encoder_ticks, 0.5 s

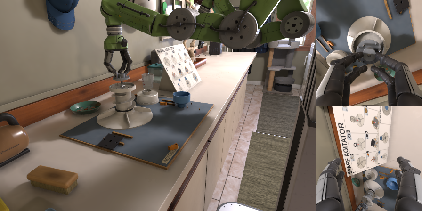R joints 17 -33 95 77 130 146 -71, 488 -287 1225, 47 0 -88, -88 1 -47, 126, tips 18 -74 147, 18 74 147, -18 74 147, -18 -74 147. L joints -1 29 56 25 124 143 6, 633 184 1124, -1 0 -100, 48 88 0, 25, tips 18 20 147, 18 -21 147, -18 -11 144, -18 11 144. Torso joints 843. Base. Camera 79 870 1299, 44 -82 -36, -89 -46 -3
2246,1674,3127,2926,3527,3712,1245,126,18,-74,147,18,74,147,-18,74,147,-18,-74,147,2033,2384,2680,2336,3455,3679,2118,25,18,20,147,18,-21,147,-18,-11,144,-18,11,144,843,0,0,2048

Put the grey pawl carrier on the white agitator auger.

2246,1674,3127,2926,3527,3712,1245,126,18,-74,147,18,74,147,-18,74,147,-18,-74,147,2033,2374,2659,2357,3469,3660,2138,11,18,16,145,17,-16,145,-18,-16,146,-18,17,146,843,0,0,2048
